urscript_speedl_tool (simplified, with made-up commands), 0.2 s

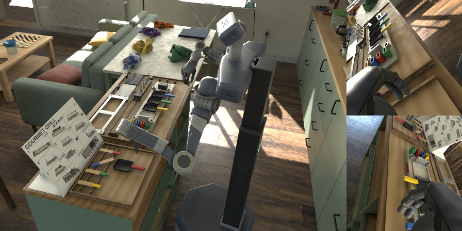R 133 993 1792, 0 100 0, -64 0 -77, 31, tips 14 24 124, 23 69 126, 6 70 125, -10 40 66, -21 39 59. L -146 1055 1210, 1 100 1, -24 1 -97, 44, tips 15 -17 125, 24 -76 125, 6 -76 126, -10 -40 66, -21 -39 59. Base. Camera 1154, 2 58 82, 100 -3 0

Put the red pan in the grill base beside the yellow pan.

right: speedl(in_tool([0.000, 0.000, 0.000, 0.00, 0.00, 0.00]), a=5)
right: rq_move(173)
right: set_thumb([0.000, 0.000, 0.000])
right: set_index([0.000, 0.000, 0.000])
right: set_middle([0.000, 0.000, 0.000])
right: set_ring([0.000, 0.000, 0.000])
right: set_little([0.000, 0.000, 0.000])
left: speedl(in_tool([0.004, 0.206, 0.035, -0.01, -0.02, -0.01]), a=5)
left: rq_move(138)
left: set_thumb([0.000, 0.000, 0.000])
left: set_index([0.000, 0.000, 0.000])
left: set_middle([0.000, 0.000, 0.000])
left: set_ring([0.000, 0.000, 0.000])
left: set_little([0.000, 0.000, 0.000])
set_base([0.000, 0.000, 0.00])
